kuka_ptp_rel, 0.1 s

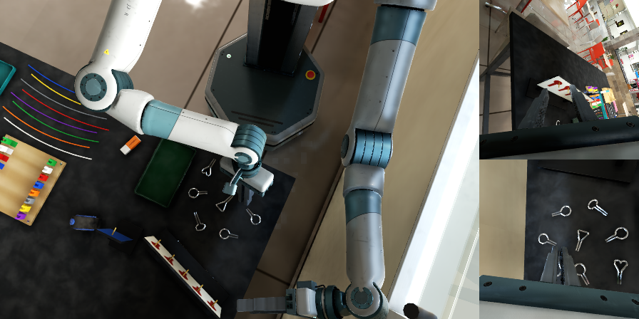R joints 69 17 -87 105 -132 85 110, 614 25 50, 37 10 -92, -34 -91 -23, 7. L joints 56 4 2 55 57 -86 7, 859 87 189, 33 -81 -49, -15 -56 82, 48. Torso joints 743. Camera 690 12 1036, -18 -3 -98, -23 97 1

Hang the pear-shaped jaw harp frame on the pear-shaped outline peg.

R: PTP_REL {A1 -0.39, A2 1.30, A3 2.08, A4 -1.12, A5 2.73, A6 -1.42, A7 -0.18}
R: GRIP(0.0)
L: PTP_REL {A1 -0.98, A2 0.63, A3 -1.75, A4 2.96, A5 0.33, A6 -0.44, A7 -1.63}
